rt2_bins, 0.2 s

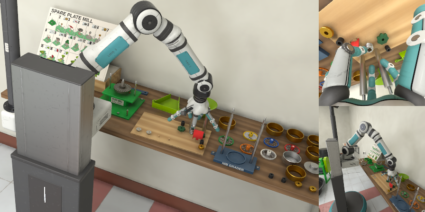R 448 -405 83, 24 7 -97, 95 19 25, 47, tips 0 -31 146, 112 -36 129, 19 26 147, -18 25 147, -113 -37 129. Base. Camera -1106 -655 1119, 82 22 -53, 34 -93 13

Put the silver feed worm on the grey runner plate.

0 128 129 117 128 128 128 180 128 128 128 128 128 128 128 128 128 128 128 128 128 128 128 128 128 128
